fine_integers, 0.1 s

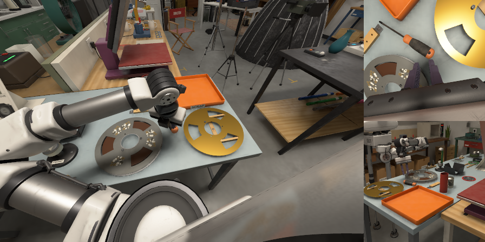R 544 -92 78, 28 -8 -96, -61 -78 -11, 22. Base. Camera 242 -28 454, 61 -23 -76, -36 -93 0
54373,-9248,7837,-29173,10282,-4554,2166,0,0,0

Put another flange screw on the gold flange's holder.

54136,-3308,7647,-28914,10139,-3981,2165,-12,21,2
